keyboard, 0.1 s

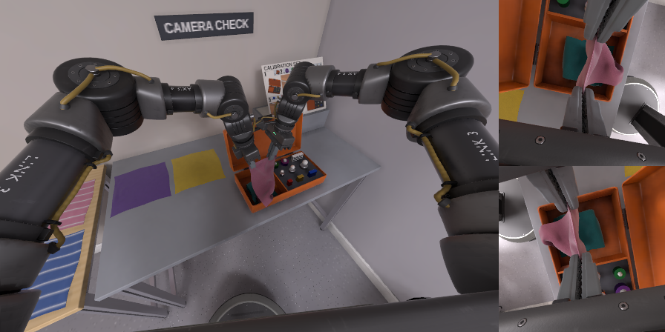R 82 441 478, -24 97 -7, -42 -3 91, 3. L 10 450 443, 21 97 13, 42 3 -91, 3. Base. Head -5 46. Camera 660, 0 72 69, 100 0 0

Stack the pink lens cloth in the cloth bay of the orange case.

R> a3 f9 w7 x1 L> a3 f8 w7 x3
